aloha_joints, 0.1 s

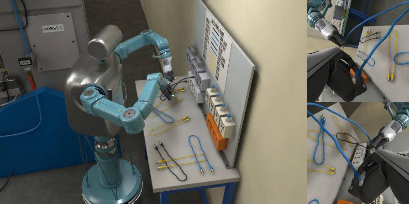R joints 106 41 -83 121 84 -56 -14, 450 -47 261, 46 0 -89, 0 100 -1, 3, tips 19 34 106, 19 57 107, 7 46 62. L joints 98 57 -74 125 91 -59 -28, 450 131 261, 47 0 -88, -1 100 0, 2, tips 18 -34 106, 19 -57 108, 7 -45 62. Torso joints 319. Base. Camera 528 -1368 1245, -11 79 -61, 99 12 -2
[1.713, 0.991, -1.293, 2.179, 1.589, -1.032, -0.489, 0.02, 0.018, -0.034, 0.106, 0.019, -0.057, 0.108, 0.007, -0.045, 0.062, 1.849, 0.722, -1.456, 2.117, 1.458, -0.981, -0.242, 0.03, 0.019, 0.034, 0.106, 0.019, 0.057, 0.107, 0.007, 0.046, 0.062, 0.319, 0.000, 0.000, 0.000]

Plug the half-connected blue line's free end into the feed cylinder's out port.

[1.710, 0.998, -1.292, 2.176, 1.595, -1.029, -0.500, 0.00, 0.019, -0.041, 0.103, 0.020, -0.049, 0.103, 0.007, -0.045, 0.062, 1.849, 0.714, -1.457, 2.112, 1.455, -0.983, -0.239, 0.00, 0.020, 0.039, 0.104, 0.021, 0.049, 0.102, 0.007, 0.046, 0.062, 0.319, 0.001, 0.003, 0.008]
